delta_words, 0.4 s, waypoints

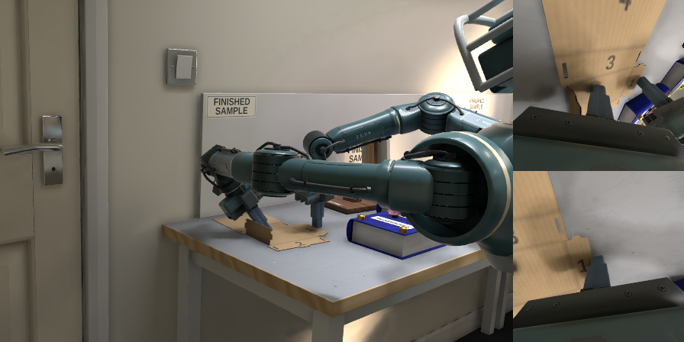R 173 385 1370, 8 98 18, 78 -17 60, 0. L 42 387 1309, 60 79 11, 71 -59 38, 0. Base. Camera 404, 1 19 98, 100 -5 0

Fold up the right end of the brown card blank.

R left 6 up 8 near 5 tipaway 4 cw 3 tipleft 3 open 1 L right 2 down 19 near 1 tipnear 2 tipleft 1 open 1 B500500500
